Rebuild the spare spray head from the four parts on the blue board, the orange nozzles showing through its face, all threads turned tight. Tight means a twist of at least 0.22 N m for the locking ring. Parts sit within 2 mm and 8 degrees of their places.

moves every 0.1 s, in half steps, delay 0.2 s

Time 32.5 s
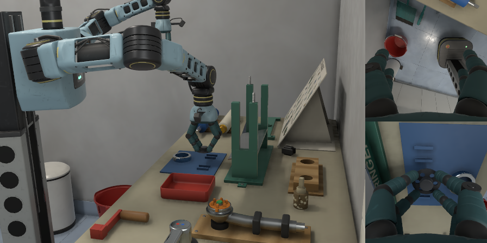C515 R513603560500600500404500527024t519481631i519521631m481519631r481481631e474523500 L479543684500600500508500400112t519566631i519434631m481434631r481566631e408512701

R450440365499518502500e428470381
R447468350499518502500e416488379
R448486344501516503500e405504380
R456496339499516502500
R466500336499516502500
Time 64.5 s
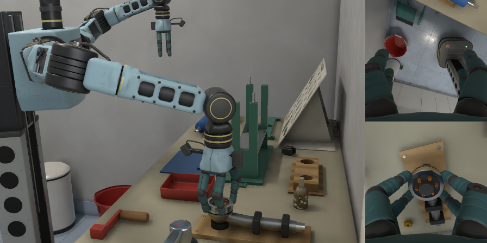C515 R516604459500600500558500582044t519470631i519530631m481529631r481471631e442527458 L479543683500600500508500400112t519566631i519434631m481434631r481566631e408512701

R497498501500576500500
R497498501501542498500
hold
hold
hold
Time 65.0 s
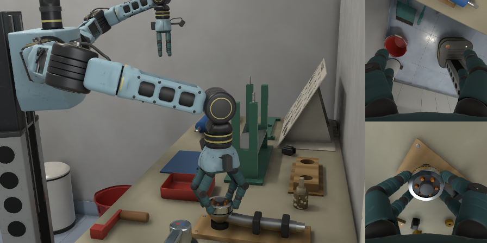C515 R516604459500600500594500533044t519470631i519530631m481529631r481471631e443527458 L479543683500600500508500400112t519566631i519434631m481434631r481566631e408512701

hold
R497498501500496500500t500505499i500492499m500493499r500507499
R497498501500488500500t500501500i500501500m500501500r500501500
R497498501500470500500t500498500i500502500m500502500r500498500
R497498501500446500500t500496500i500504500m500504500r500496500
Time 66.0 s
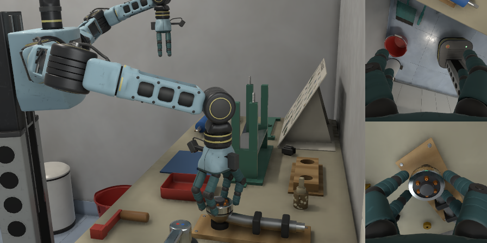C515 R516604459500600500569500573052t519466631i519534631m481534631r481467631e442528458 L479543683500600500508500400112t519566631i519434631m481434631r481566631e408512701

R497498501500368500500
R497500501500368500500m500501500
R498500499500368500500
R498500499498368499500t500499500
R498498499498368499500
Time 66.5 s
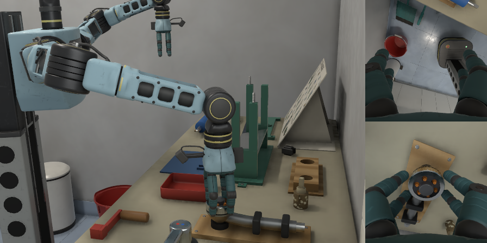C515 R516604459500600500485500599053t519466631i519534631m481534631r481466631e442528458 L479543683500600500508500400112t519566631i519434631m481434631r481566631e408512701

R499498502500368500500
R497498501500368500500e505496504
R497498501500370500500
R498498499500370500500
R497498501500378500500
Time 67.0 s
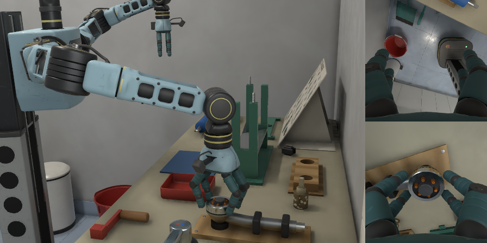C515 R516604459500600500412500548054t519465631i519534631m481535631r481465631e442528458 L479543683500600500508500400112t519566631i519434631m481434631r481566631e408512701

R500498500500392500500
R497500501500426500500
hold
hold
R498498499
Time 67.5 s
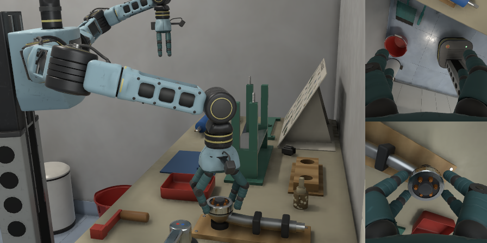C515 R516604459500600500403500477054t519465631i519534631m481535631r481465631e442528458 L479543683500600500508500400112t519566631i519434631m481434631r481566631e408512701

hold
hold
R498498499498504499500t500505500i500495500m500495500r500505500
R497498501498510499500
R497498501500530500500i500495500m500495500r500505500
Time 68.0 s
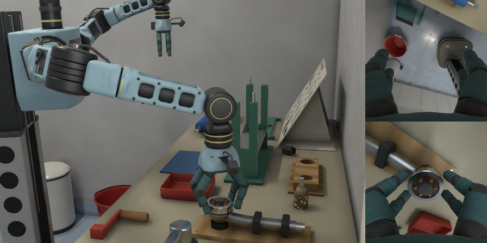C515 R516604459500600500404500473054t519465631i519534631m481535631r481466631e442528458 L479543683500600500508500400112t519566631i519434631m481434631r481566631e408512701

R497498501500552500500t500505500i500495500m500495500r500499500
R498500499501582498500t500501500i500497500m500498500r500502500
R498500499501606498500t500505500i500492499m500492499r500509499
R498500499500620500500t500508498i500486497m500487497r500516497e505496504
R498500499500628500500t500510498i500484496m500484496r500517496
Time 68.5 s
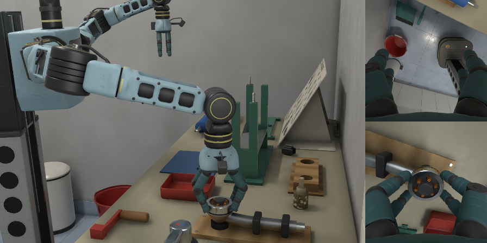C515 R516604459500600500400500505045t519469631i519530632m481531631r481468631e442529458 L479543683500600500508500400112t519566631i519434631m481434631r481566631e408512701

R498498499500630500500
R498498499500630500500
R498498499500630500500r500515497
R498498499500630500500e505496504
R498498499500630500500
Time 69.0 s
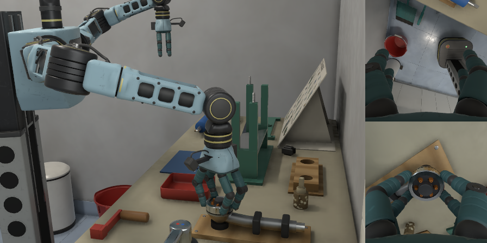C515 R516604459500600500440500580042t519471631i519529631m481530631r481470631e442528458 L479543683500600500508500400112t519566631i519434631m481434631r481566631e408511701

R498498499501628498500
R498498499501622498500
R498498499500610500500
R498498499500590500500
R498498499500570500500
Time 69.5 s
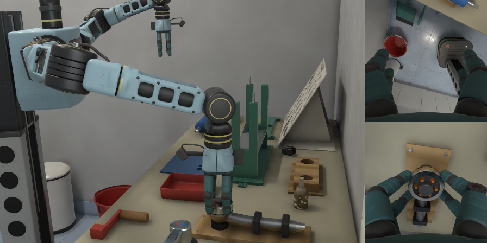C515 R516604459500600500524500597042t519471631i519529631m481530631r481470631e442528458 L479543683500600500508500400112t519566631i519434631m481434631r481566631e408512701

R498498499500544500500
hold
hold
hold
hold
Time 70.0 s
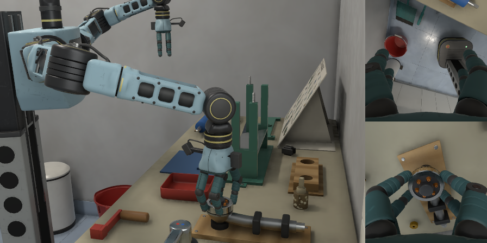C515 R516605459500600500558500582042t519471631i519529631m481530631r481470631e442528458 L479543683500600500508500400112t519566631i519434631m481434631r481566631e408512701

Rt500506499i500489498m500488498r500511498
Rt500502499i500496499m500496499r500504499
Rt500499500i500501500m500501500r500499500
Rt500497500i500503500m500503500r500497500
Rt500495500i500505500m500505500r500495500
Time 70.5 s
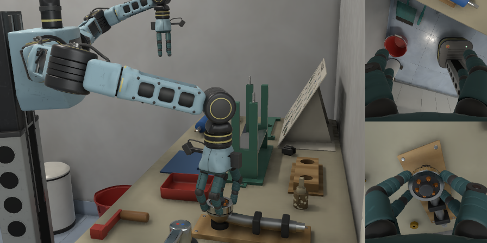C515 R516604459500600500558500582044t519470631i519530631m481531631r481470631e442528458 L479543683500600500508500400112t519566631i519434631m481434631r481566631e408511701

Rt500482500i500518499m500517500r500483500
Rt500479500i500527498m500521500r500478500
Ri500520499m500517500r500482500
Ri500509500r500490500
hold
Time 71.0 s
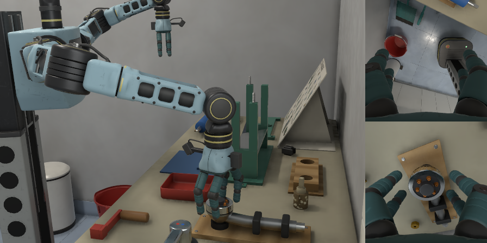C515 R516604459500600500559500581081t519452631i519549631m481547631r481453631e442528458 L479543683500600500508500400112t519566631i519434631m481434631r481566631e408511701

hold
R498496499
R498490499
R498470499
R497446501e494484498
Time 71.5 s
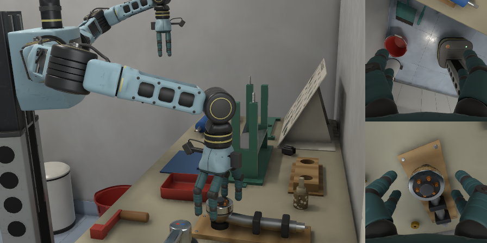C515 R516604459500600500559500581090t519447631i519553631m481553631r481447631e442528458 L479543683500600500508500400112t519566631i519434631m481434631r481566631e408511701

R497416501e491476496
R497398501e491474496
R498398499e492472499
R498414499e496480500
R498444499
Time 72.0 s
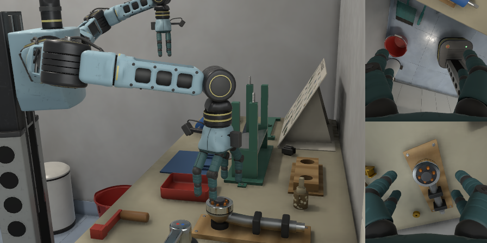C515 R516591459500600500559500581090t519447631i519553631m481553631r481447631e440525457 L479543683500600500508500400112t519566631i519434631m481434631r481566631e408512701

hold
hold
hold
hold
hold
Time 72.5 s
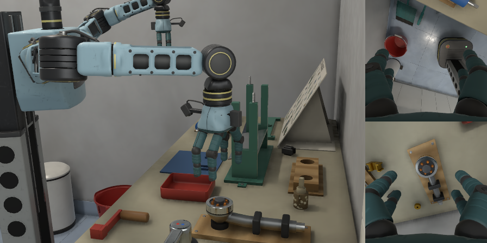C515 R516582459500600500559500581090t519447631i519553631m481553631r481447631e439522457 L479543683500600500508500400112t519566631i519434631m481434631r481566631e408512701

hold
hold
hold
hold
hold
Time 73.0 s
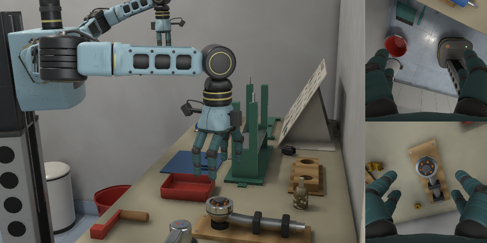C515 R516582459500600500559500581090t519447631i519553631m481553631r481447631e439522457 L479543683500600500508500400112t519566631i519434631m481434631r481566631e408512701

hold
hold
hold
hold
hold
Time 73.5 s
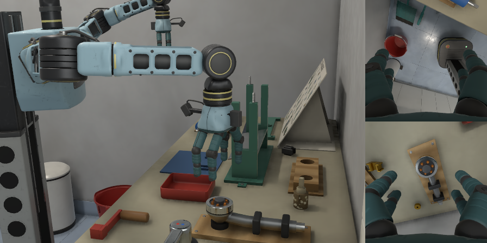C515 R516582459500600500559500581090t519447631i519553631m481553631r481447631e440522457 L479543683500600500508500400112t519566631i519434631m481434631r481566631e408512701

hold
hold
hold
hold
hold
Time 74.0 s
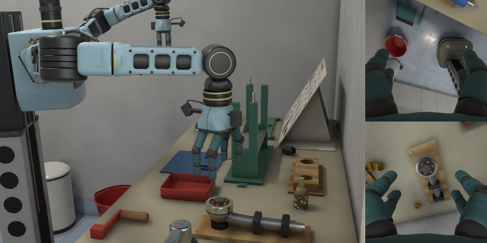C515 R516582459500600500559500581090t519447631i519553631m481553631r481447631e440522457 L479543683500600500508500400112t519566631i519434631m481434631r481566631e408512701

done
